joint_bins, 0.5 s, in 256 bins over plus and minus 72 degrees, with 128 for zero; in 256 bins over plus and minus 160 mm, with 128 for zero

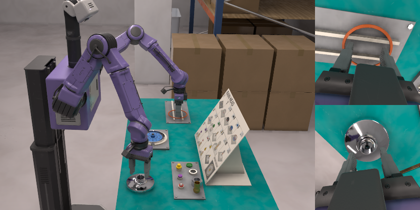R joints 154 -1 -20 130 30 -31 -98, 372 -347 65, 0 0 -100, 94 -35 0, 54. L joints 128 32 20 93 -34 -58 40, 537 300 31, 0 0 -100, 0 -100 0, 60. Torso joints 716. Base. Camera 473 -1591 937, -3 91 -42, 100 4 2

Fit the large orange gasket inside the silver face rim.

128 128 128 128 128 128 128 146 128 128 128 128 128 128 128 218 128 128 128 128
